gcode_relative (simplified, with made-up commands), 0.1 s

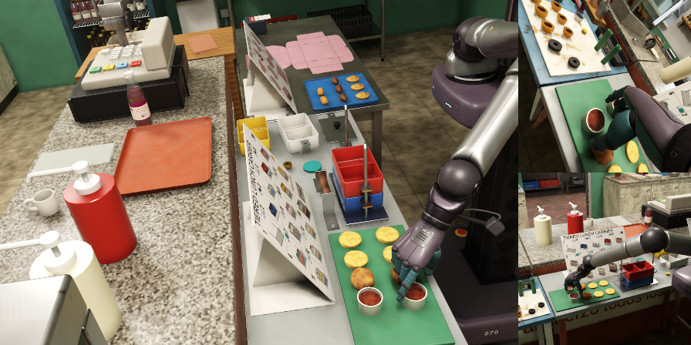R 410 575 71, 6 -7 -100, 82 57 0, 56, tips 15 0 125, 15 97 126, 6 44 74, -10 40 66, -22 39 60. Base. Camera 688 1254 872, 1 -83 -56, -99 7 -13

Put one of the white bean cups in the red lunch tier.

G91 G1 X0.1 Y0.3 Z-5.9 A0.0 B0.0 C0.0 S50.4
M100 (thumb) 0.0 -5.3 -0.1
M100 (index) 0.0 5.0 0.1
